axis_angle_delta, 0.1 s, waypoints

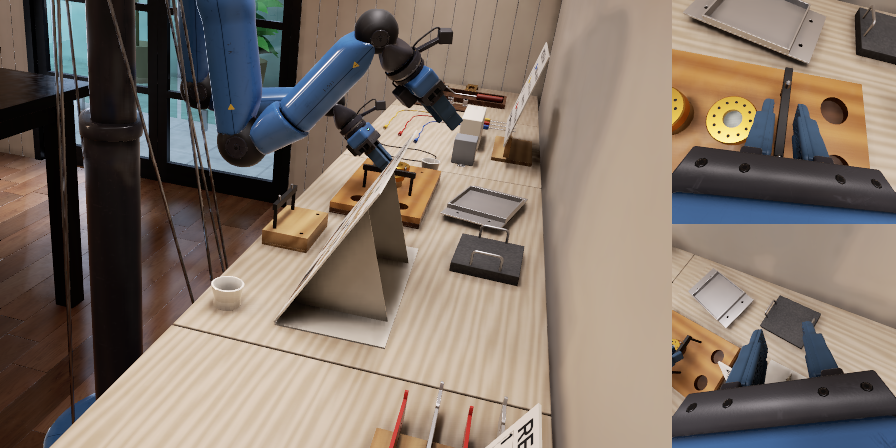R 490 -315 320, 74 6 -67, 8 -100 -1, 42. L 543 57 95, 66 -40 -64, -52 -85 0, 24. Base. Camera -82 -1451 603, 29 88 -38, 96 -27 10

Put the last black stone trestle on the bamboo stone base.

right position: 0.0 0.0 -0.1; rotation: -0.24 -0.04 0.97 0.5
left position: -0.1 0.0 1.9; rotation: 0.26 -0.96 -0.07 0.2
base: 0.0 0.0 0.0
